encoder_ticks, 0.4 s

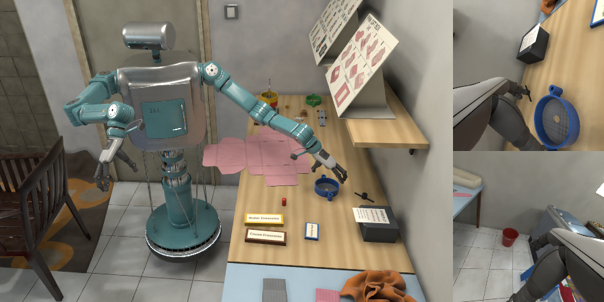R joints 96 17 -74 69 44 -90 96, 682 -133 294, 22 21 -95, 72 -70 2, 96, tips 15 -17 120, 21 110 123, 4 111 122. L joints 45 44 -5 56 7 -70 21, 522 667 79, -21 24 -95, -73 -69 -1, 96, tips 15 18 119, 21 -112 121, 4 -112 122. Torso joints 307. Base. Camera 1689 120 988, -84 9 -53, 13 99 -5
3144,2245,1201,2838,2552,1023,3140,96,15,-17,120,21,110,123,4,111,122,2554,2549,1992,2688,2129,1255,2285,96,15,18,119,21,-112,121,4,-112,122,307,0,0,2048

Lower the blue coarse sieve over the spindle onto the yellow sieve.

3144,2245,1201,2837,2552,1023,3140,96,15,-17,120,21,111,121,4,111,122,2554,2545,1992,2678,2127,1267,2286,96,15,18,119,21,-111,121,4,-112,122,307,0,0,2048
